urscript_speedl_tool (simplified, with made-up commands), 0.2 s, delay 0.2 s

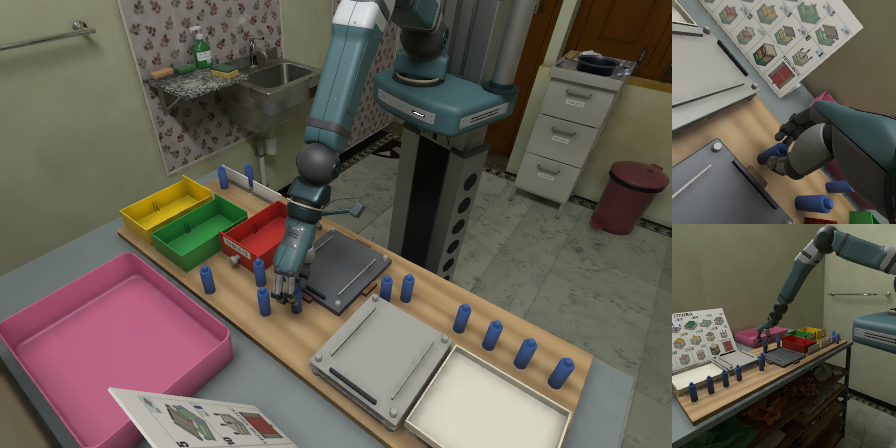R -65 570 512, 0 100 0, -47 0 -88, 25, tips 15 28 124, 24 68 126, 6 68 125. Base. Camera 1486, 1 63 78, 100 -2 0

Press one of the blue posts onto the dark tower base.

speedl(in_tool([0.000, 0.000, 0.000, 0.00, 0.00, 0.00]), a=5)
rq_move(251)
set_thumb([0.000, 0.017, 0.000])
set_index([0.000, -0.021, 0.000])
set_middle([0.001, -0.019, 0.001])
set_base([0.000, 0.000, 0.00])
